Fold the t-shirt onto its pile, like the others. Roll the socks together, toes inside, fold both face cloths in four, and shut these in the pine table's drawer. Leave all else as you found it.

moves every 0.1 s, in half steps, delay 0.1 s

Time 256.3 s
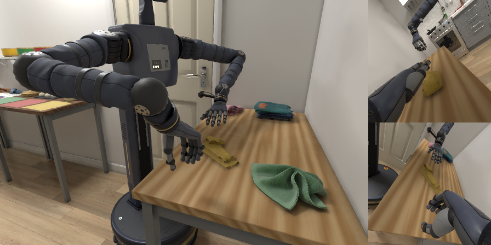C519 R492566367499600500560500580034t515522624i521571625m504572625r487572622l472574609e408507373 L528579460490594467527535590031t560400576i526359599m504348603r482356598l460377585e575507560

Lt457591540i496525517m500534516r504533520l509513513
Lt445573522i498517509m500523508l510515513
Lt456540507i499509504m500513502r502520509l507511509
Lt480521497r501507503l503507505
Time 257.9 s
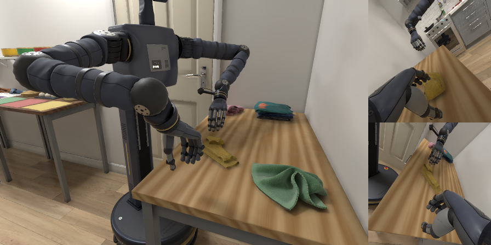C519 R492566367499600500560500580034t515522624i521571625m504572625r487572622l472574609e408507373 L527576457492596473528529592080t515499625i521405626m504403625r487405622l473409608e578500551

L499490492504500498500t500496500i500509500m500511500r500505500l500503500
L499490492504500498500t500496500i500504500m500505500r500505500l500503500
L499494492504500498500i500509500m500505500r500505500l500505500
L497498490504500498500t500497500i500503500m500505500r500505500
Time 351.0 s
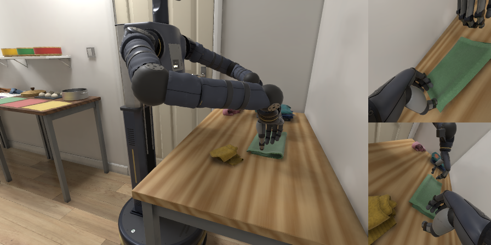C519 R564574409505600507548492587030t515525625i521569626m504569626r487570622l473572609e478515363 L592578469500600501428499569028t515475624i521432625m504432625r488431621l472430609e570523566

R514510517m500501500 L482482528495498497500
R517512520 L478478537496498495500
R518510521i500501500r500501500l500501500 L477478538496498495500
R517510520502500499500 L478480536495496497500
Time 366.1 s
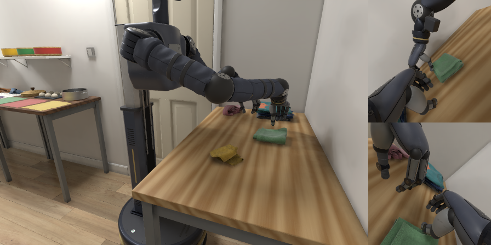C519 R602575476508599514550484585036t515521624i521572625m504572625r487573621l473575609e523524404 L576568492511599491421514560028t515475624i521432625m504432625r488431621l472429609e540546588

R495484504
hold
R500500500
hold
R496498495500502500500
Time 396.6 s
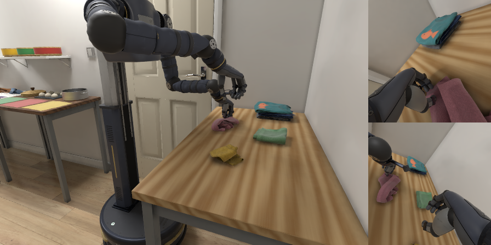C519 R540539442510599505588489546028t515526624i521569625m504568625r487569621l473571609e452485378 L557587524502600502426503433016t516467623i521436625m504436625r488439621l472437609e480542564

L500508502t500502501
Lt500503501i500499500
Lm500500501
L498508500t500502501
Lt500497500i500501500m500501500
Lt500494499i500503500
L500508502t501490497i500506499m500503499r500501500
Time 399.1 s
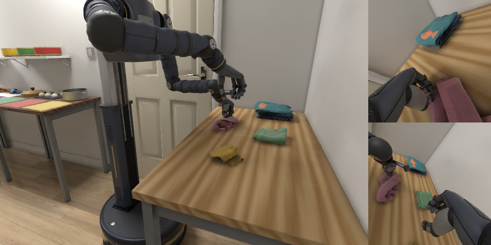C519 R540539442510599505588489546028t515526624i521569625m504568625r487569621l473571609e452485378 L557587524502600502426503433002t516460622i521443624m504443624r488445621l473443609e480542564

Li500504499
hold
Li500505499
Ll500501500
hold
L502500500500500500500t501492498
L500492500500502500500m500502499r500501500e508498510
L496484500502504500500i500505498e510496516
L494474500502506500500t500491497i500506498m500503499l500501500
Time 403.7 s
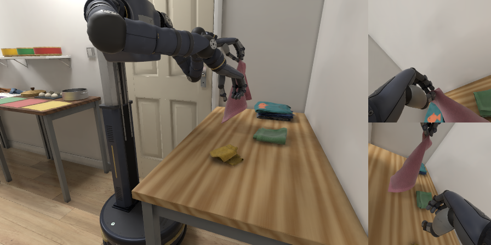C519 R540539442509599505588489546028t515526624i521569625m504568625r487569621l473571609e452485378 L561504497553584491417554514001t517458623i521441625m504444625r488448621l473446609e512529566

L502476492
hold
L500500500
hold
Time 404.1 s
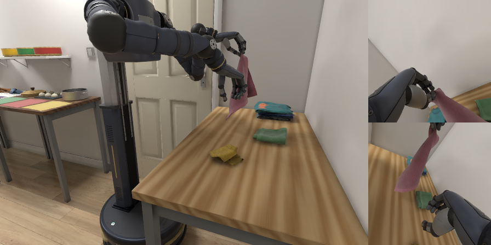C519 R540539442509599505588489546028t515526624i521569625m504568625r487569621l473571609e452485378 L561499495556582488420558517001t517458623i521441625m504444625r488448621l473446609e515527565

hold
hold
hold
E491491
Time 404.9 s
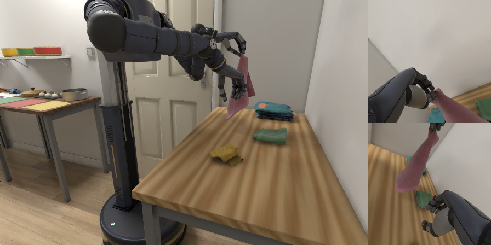C519 R540539442510599505588489546028t515526624i521569625m504568625r487569621l473571609e452485378 L561499495556582488420558517001t517458623i521441625m504444625r488448621l473446609e515527565

hold
hold
hold
hold
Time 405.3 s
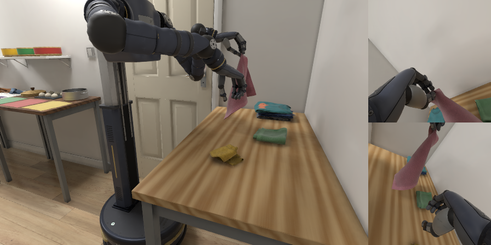C519 R540539442509599505588489546028t515526624i521569625m504568625r487569621l473571609e452485378 L561499495556582488420558517001t517458623i521441625m504444625r488448621l473446609e515527565

hold
hold
hold
hold
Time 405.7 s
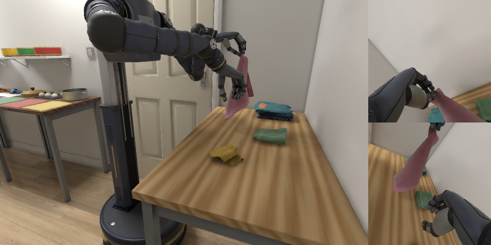C519 R540539442509599505588489546028t515526624i521569625m504568625r487569621l473571609e452485378 L561499495556582488420558517001t517458623i521441625m504444625r488448621l473446609e515527565

hold
hold
hold
hold
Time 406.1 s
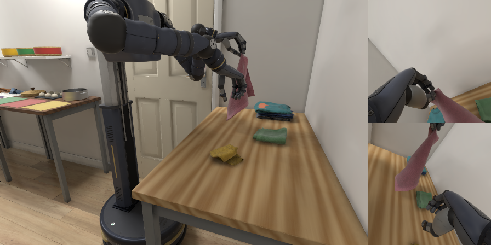C519 R540539442509599505588489546028t515526624i521569625m504568625r487569621l473571609e452485378 L561499495556582488420558517001t517458623i521441625m504444625r488448621l473446609e515527565

hold
hold
hold
hold
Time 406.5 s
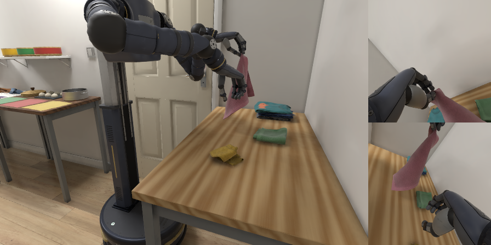C519 R540539442509599505588489546028t515526624i521569625m504568625r487569621l473571609e452485378 L561499495556582488420558517001t517458623i521441625m504444625r488448621l473446609e515527565

hold
hold
hold
hold
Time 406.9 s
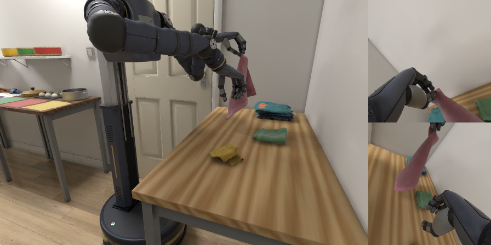C519 R540539442509599505588489546028t515526624i521569625m504568625r487569621l473571609e452485378 L561499495556582488420558517001t517458623i521441625m504444625r488448621l473446609e515527565

hold
hold
hold
hold
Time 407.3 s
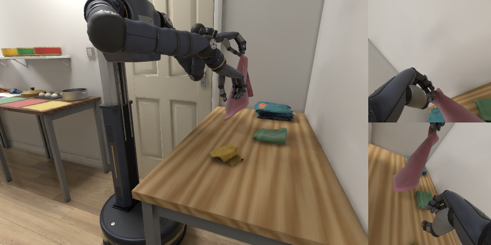C519 R540539442509599505588489546028t515526624i521569625m504568625r487569621l473571609e452485378 L561499495556582488420558517001t517458623i521441625m504444625r488448621l473446609e515527565

hold
hold
hold
hold
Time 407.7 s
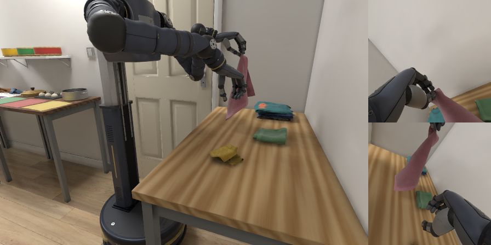C519 R540539442509599505588489546028t515526624i521569625m504568625r487569621l473571609e452485378 L561499495556582488420558517001t517458623i521441625m504444625r488448621l473446609e515527565

hold
hold
hold
hold
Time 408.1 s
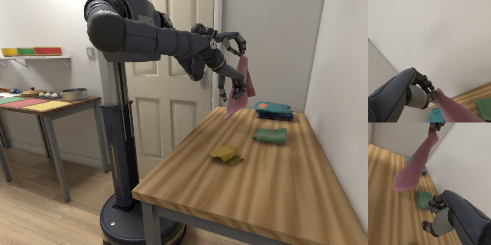C519 R540539442509599505588489546028t515526624i521569625m504568625r487569621l473571609e452485378 L561499495556582488420558517001t517458623i521441625m504444625r488448621l473446609e515527565

hold
hold
hold
hold
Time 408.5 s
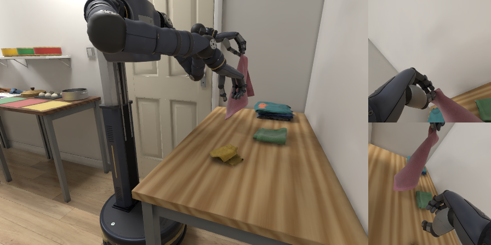C519 R540539442509599505588489546028t515526624i521569625m504568625r487569621l473571609e452485378 L561499495556582488420558517001t517458623i521441625m504444625r488448621l473446609e515527565

hold
hold
hold
hold
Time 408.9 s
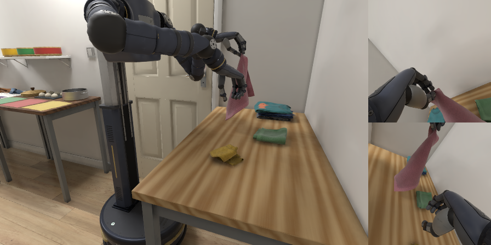C519 R540539442509599505588489546028t515526624i521569625m504568625r487569621l473571609e452485378 L561499495556582488420558517001t517458623i521441625m504444625r488448621l473446609e515527565

hold
hold
hold
hold
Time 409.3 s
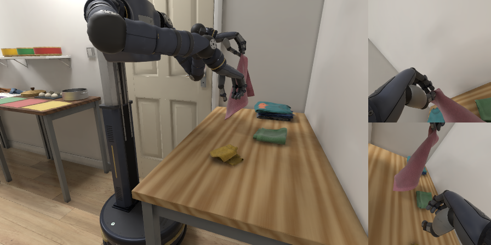C519 R540539442509599505588489546028t515526624i521569625m504568625r487569621l473571609e452485378 L561499495556582488420558517001t517458623i521441625m504444625r488448621l473446609e515527565

R498500499t500499500i500501500m500501500r500501500l500501500 L500500500500502500500
R492502494503496495500t500498500 L496500493502512501500
R486506487506494492500t500497500i500502500m500502500r500502500l500502500 L493498487502520501500
R483508484508492490500t500498500 L492496484500524502500
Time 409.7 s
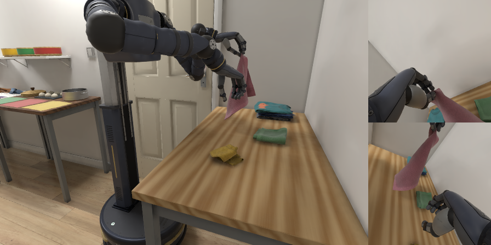C519 R540539441511599506587487547029t515525624i521569625m504569625r487570621l473572609e451485378 L561499494555582487420557520001t517458623i521441625m504444625r488448621l473446609e515527566

R483506484508492490500t500498500i500502500m500502500r500502500l500502500 L491498482500526502500
R484508485508492490500 L492498484502526501500
R484508485510492489500t500498500i500502500m500502500r500502500l499502500 L492498485502524501500
R483508484510492491500m500502500r500502500 L494500483502524501500
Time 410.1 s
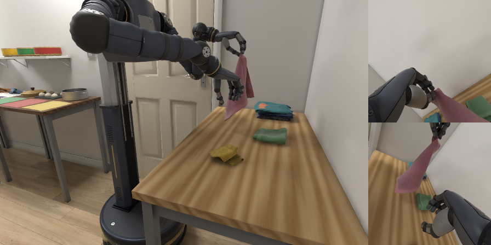C519 R536541438518598513583478551033t515523624i521571625m504571625r487572621l473574609e443485375 L559499490551583478425555536001t518458623i521441625m504444625r488448621l473446609e516526570

R483506484508494490500t500497500i500502500m500503500r500503500l500502500 L494500483500524502500
R484506485508492490500t500498500m500502500r500502500 L492498484500526502500
R484508485508492490500t500497500i500502500m500502500r500502500l500502500 L492498484500526502500
R485508483508494490500l500502500 L494498483500524502500
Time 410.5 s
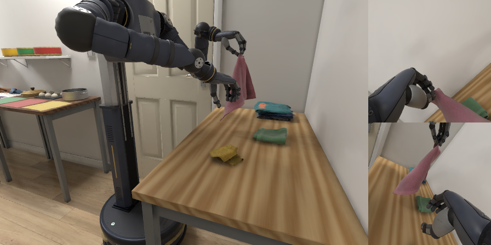C519 R533542435524595521578468554038t515520624i521573625m504574625r487574621l473576609e436484374 L557499486545584470432554550001t518459623i521441625m504444624r488448621l473446609e517524574

R485508483508492490500t500498500i500503500m500502500r500502500l500503500 L494498483503524503500
R483508484508492490500i500502500e469516502 L494498483503524503500
R483508484508492490500t500498500i500502500m500502500r500502500l500502500 L494498483500524502500
R485508483508492490500 L494498483500526502500e513480517
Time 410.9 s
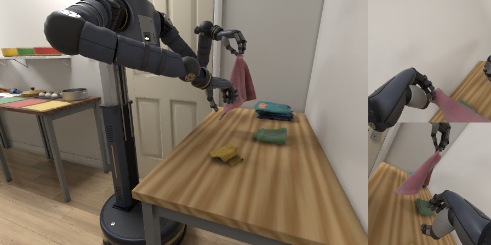C519 R530544432530591528572459556043t515518624i521576625m504576625r487576621l473579609e430486373 L556499482537586464441551563001t518459623i521441625m504444624r488448621l473446609e520521577

R484506485508492490500t500497500i500502500m500502500r500502500l500502500 L494498483502526501500e514478515
R484506485508492490500 L494500483502524501500e515480511
R483508484508492490500t500497500i500503500m500503500r500503500l500502500 L494500483500524502500e514484507
R485510483508492490500m500502500 L494500483500524502500
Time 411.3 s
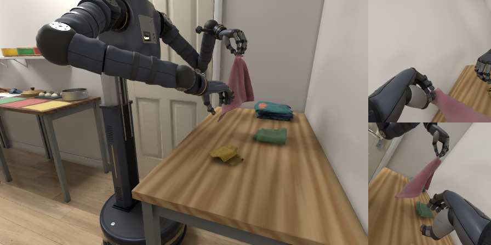C519 R527545428535587535565450557047t515516624i521578625m504578625r487578621l473580609e423493376 L554498478529587459454550573001t518459623i521441625m504444624r488448621l473446609e523516580

R486508485508492490500t500498500i500502500m500502500r500503500l500502500 L493498481500524502500
R486508485508492490500 L493498481503526503500
R484508485508494490500t501498500i500502500m500502500r500502500l500503500 L494498483503526503500
R484508485508494490500 L494498483500524502500
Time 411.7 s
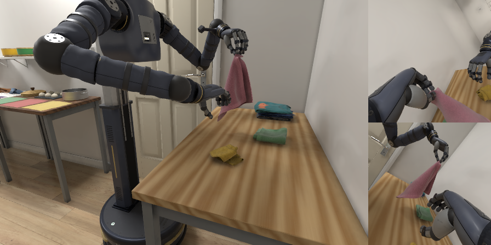C519 R523546425540581542558442558051t514514624i521580625m504580625r487581621l473582609e418498378 L552498474519588456468548582001t518459623i521441625m504445624r488448621l473446609e526513580

R486506485506492490500e489524515 L494498483500522502500
R491504490t500499500 L495500489500514502500
R497502497502498500500
R500500502
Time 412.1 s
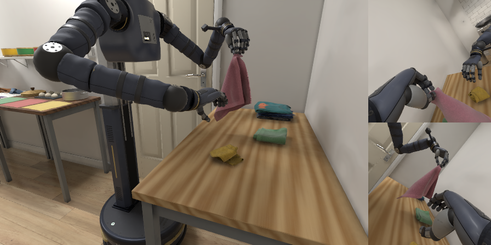C519 R521548422543577547551436557054t515512624i521581625m504582625r487582621l473585609e416502381 L551498470511588454480547586001t518459623i521442625m504445624r488448621l473446609e529510579

L499498502500500500500
hold
L500500500
hold
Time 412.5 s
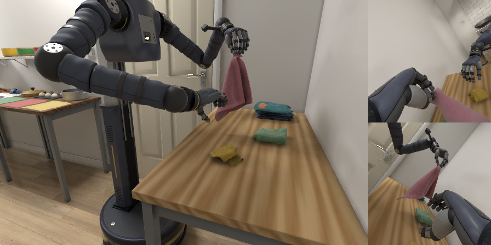C519 R521548422543577548551436557055t515512624i521581625m504582625r487582621l473585609e416502381 L551498470510588454480547586001t518459623i521442625m504445624r488448621l473446609e529510579

hold
hold
hold
hold
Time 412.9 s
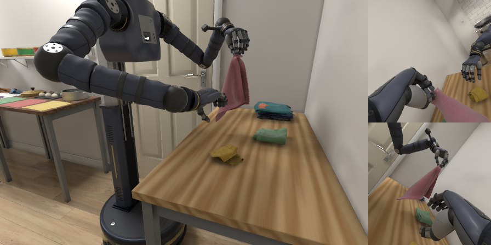C519 R521548422543577548551436557055t515512624i521581625m504582625r487582621l473585609e416502381 L551498470510588454480547586001t518459623i521442625m504445624r488448621l473446609e529510579

hold
hold
hold
hold
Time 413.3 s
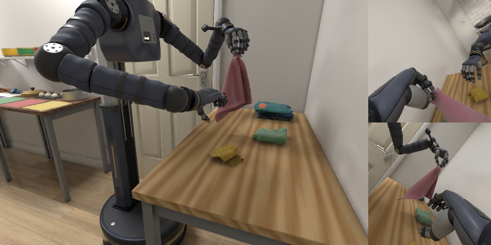C519 R521548422543577548551436557055t515512624i521581625m504582625r487582621l473585609e416502381 L551498470510588454480547586001t518459623i521442625m504445624r488448621l473446609e529510579

hold
hold
hold
hold
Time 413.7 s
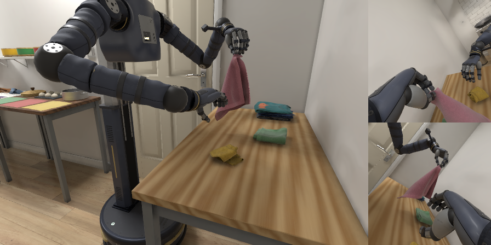C519 R521548422543577548551436557055t515512624i521581625m504582625r487582621l473585609e416502381 L551498470510588454480547586001t518459623i521442625m504445624r488448621l473446609e529510579

hold
hold
hold
hold
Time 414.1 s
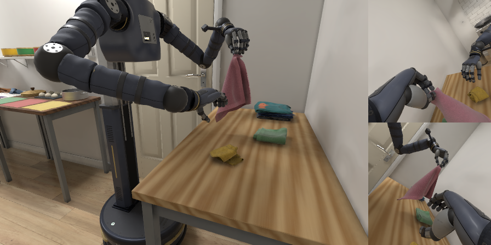C519 R521548422543577548551436557055t515512624i521581625m504582625r487582621l473585609e416502381 L551498470510588454480547586001t518459623i521442625m504445624r488448621l473446609e529510579

hold
hold
hold
hold
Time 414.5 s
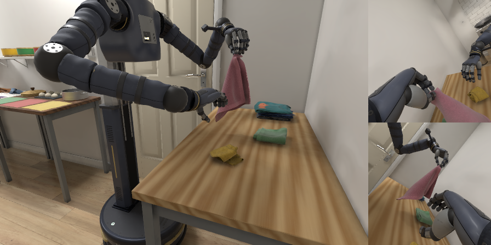C519 R521548422543577548551436557055t515512624i521581625m504582625r487582621l473585609e416502381 L551498470510588454480547586001t518459623i521442625m504445624r488448621l473446609e529510579

hold
hold
hold
hold
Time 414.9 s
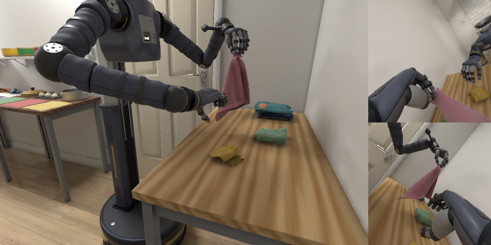C519 R521548422543577548551436557055t515512624i521581625m504582625r487582621l473585609e416502381 L551498470510588454480547586001t518459623i521442625m504445624r488448621l473446609e529510579

hold
hold
hold
hold
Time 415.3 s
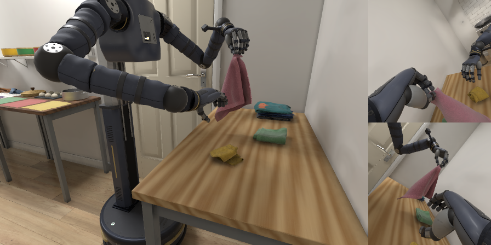C519 R521548422543577548551436557055t515512624i521581625m504582625r487582621l473585609e416502381 L551498470510588454480547586001t518459623i521442625m504445624r488448621l473446609e529510579

hold
hold
hold
hold
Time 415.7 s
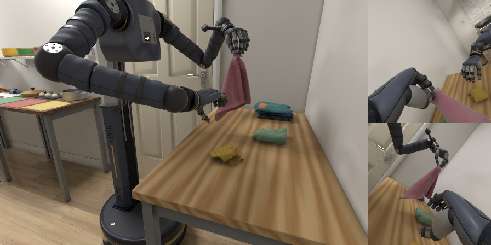C519 R521548422543577548551436557055t515512624i521581625m504582625r487582621l473585609e416502381 L551498470510588454480547586001t518459623i521442625m504445624r488448621l473446609e529510579

hold
hold
hold
hold
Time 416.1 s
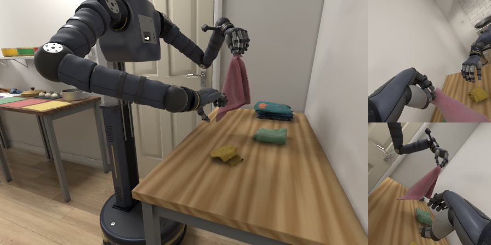C519 R521548422543577548551436557055t515512624i521581625m504582625r487582621l473585609e416502381 L551498470510588454480547586001t518459623i521442625m504445624r488448621l473446609e529510579

hold
hold
hold
hold
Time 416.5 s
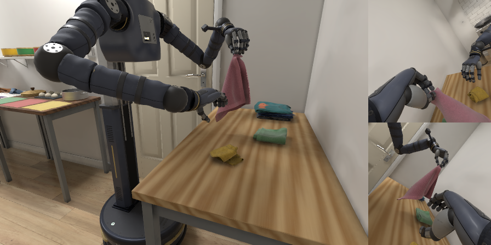C519 R521548422543577548551436557055t515512624i521581625m504582625r487582621l473585609e416502381 L551498470510588454480547586001t518459623i521442625m504445624r488448621l473446609e529510579

hold
hold
hold
hold
R512498497497504503500 L497500497502508500500
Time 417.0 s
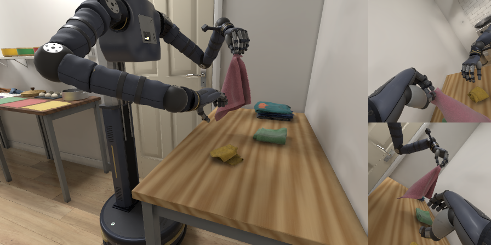C519 R521548422543577548551436557055t515512624i521581625m504582625r487582621l473585609e416502381 L551498470510588454480547586001t518459623i521442625m504445624r488448621l473446609e529510579

R523496494494508508500l500499500e510502499 L496500493504514499500
R529494493492510510500e514498497 L498500490504516499500
R529494493493510512500 L496498491502516500500
R527494493493510512500 L496498491502516500500
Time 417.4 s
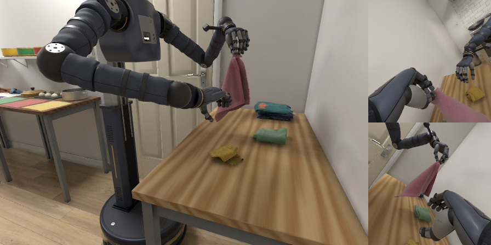C519 R525547421541580543557441557055t515512624i521581625m504582625r487582621l473584609e418502380 L550498469507589456488545588001t518459623i521442625m504445624r488448621l473446609e530509577

R527494493492510510500 L494498491502516500500
R527494493490510511500 L494500491504516501500
R528494495490510511500 L496500491504516501500
R528494495492510510500t500501500 L497500488502516500500
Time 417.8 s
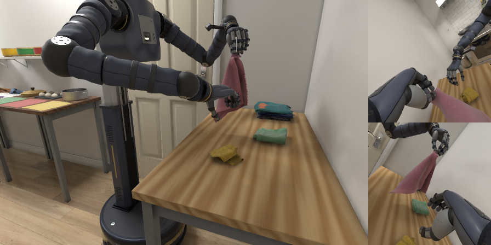C519 R531546419536586535566450556055t515512624i521581625m504582625r487582621l473584609e424498378 L548498467502590457499543590001t518459623i521442625m504445624r488448621l473446609e533507574

R528494495492508510500r500499500 L495500489502516500500
R527494493492508510500 L496498491504514499500
R527494493492510510500 L494500491504514499500
R527494493492510510500 L494500491502516500500
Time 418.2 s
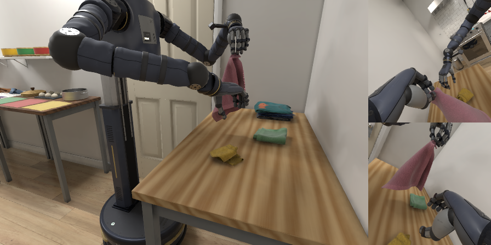C519 R537545418531591527573459554054t515512624i521581625m504582625r487582621l473584609e430494376 L547498465497591459510541591000t518459623i521442625m504445624r488448621l473446609e535505571

R529494493492510510500 L496498491502516500500
R530496495492510510500 L496498491502516500500
R528496495492510510500t500501500i500499500 L496500491504516499500
R527494493493508512500m500499500e537476499 L495500489504516499500
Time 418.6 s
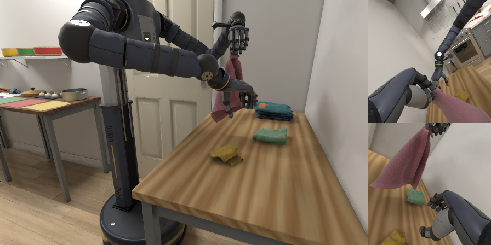C519 R543544416526595520580468550054t515512624i521581625m504582625r487581621l473584609e437490376 L546498463493592461521539590000t518459623i521442625m504445624r488448621l473446609e536504566

R527494493493508512500 L493498489502516501500
R529494493490510511500 L494498491502516501500
R528496495490510511500l499499500 L496500491504516499500
R528494495492510510500 L496500491504516499500
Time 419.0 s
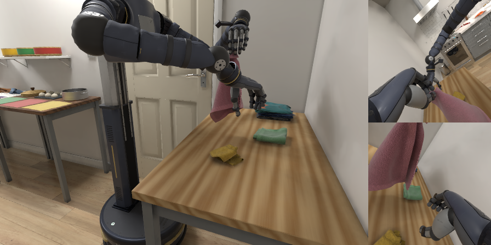C519 R549544414518598512586478546053t515513624i521581625m504581625r487581621l473584609e445486376 L545498460488593465532537587000t518459623i521442625m504445624r488448621l473446609e538502561

R528496495492510510500 L496498491502516500500
R529496493492508510500 L493500489502516500500
R527496493492508510500 L494500491504514499500
R516496496 L497498495502508500500
